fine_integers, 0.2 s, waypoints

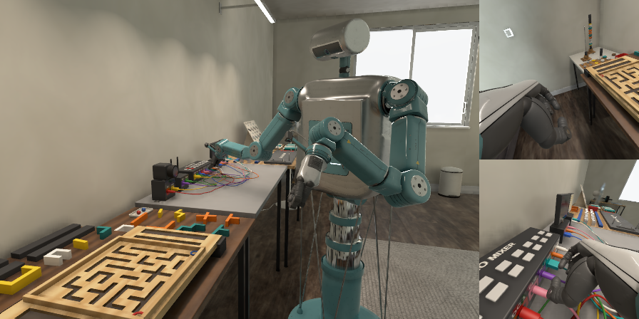R 157 -844 52, 34 -43 -84, -79 -62 0, 11, tips 17 29 107, 18 65 108, 7 44 70. L 540 238 190, 32 -27 -91, -65 -76 0, 10, tips 17 -29 106, 17 -65 108, 7 -44 74. Base. Camera 1048 770 436, -55 -81 -18, -83 56 0
15663,-84416,5193,25108,-12239,7503,1055,1712,2905,10661,1845,6532,10808,659,4388,6984,53965,23831,18993,27504,-10071,6117,965,1716,-2944,10645,1746,-6467,10808,662,-4351,7425,0,0,0

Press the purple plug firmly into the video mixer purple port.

14759,-83432,6392,25126,-12236,7496,1062,1763,2866,10568,1745,6432,10808,659,4394,7449,53946,23805,19002,27502,-10072,6117,955,1712,-2999,10598,1737,-6443,10804,661,-4359,7444,1,-4,-1
